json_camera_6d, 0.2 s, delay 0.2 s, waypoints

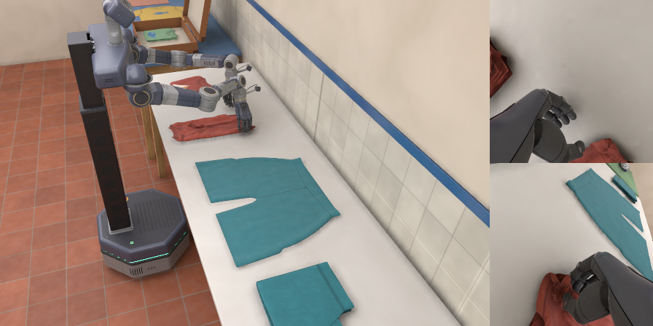R 6 -184 2200, -4 74 67, 33 65 -69, 11, tips 16 38 121, 21 62 124, 4 65 124, -12 64 122, -28 66 110. L -52 -323 2325, 17 98 6, 27 1 -96, 35, tips 15 -21 124, 21 -72 125, 4 -72 125, -13 -72 122, -28 -74 109. Base. Camera 1226, 1 -79 -62
{"right": {"position": [0.006, -0.184, 2.200], "rotation": [0.944, -0.192, 0.269, 0.328, 0.648, -0.687], "gripper": 0.011, "thumb": [0.016, 0.038, 0.121], "index": [0.021, 0.062, 0.124], "middle": [0.004, 0.065, 0.124], "ring": [-0.012, 0.064, 0.122], "little": [-0.028, 0.066, 0.110]}, "left": {"position": [-0.052, -0.323, 2.325], "rotation": [0.947, -0.185, 0.262, 0.269, 0.015, -0.963], "gripper": 0.035, "thumb": [0.015, -0.021, 0.124], "index": [0.021, -0.072, 0.125], "middle": [0.004, -0.072, 0.125], "ring": [-0.013, -0.072, 0.122], "little": [-0.028, -0.074, 0.109]}, "base": [0.000, 0.000, 0.000]}

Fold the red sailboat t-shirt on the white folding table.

{"right": {"position": [0.005, -0.183, 2.203], "rotation": [0.944, -0.191, 0.269, 0.326, 0.657, -0.679], "gripper": 0.000, "thumb": [0.017, 0.044, 0.120], "index": [0.021, 0.058, 0.124], "middle": [0.004, 0.061, 0.124], "ring": [-0.012, 0.060, 0.122], "little": [-0.028, 0.062, 0.110]}, "left": {"position": [-0.051, -0.324, 2.326], "rotation": [0.947, -0.186, 0.261, 0.270, 0.022, -0.963], "gripper": 0.035, "thumb": [0.015, -0.021, 0.124], "index": [0.021, -0.071, 0.125], "middle": [0.004, -0.071, 0.125], "ring": [-0.013, -0.072, 0.122], "little": [-0.028, -0.074, 0.109]}, "base": [0.000, 0.000, 0.000]}
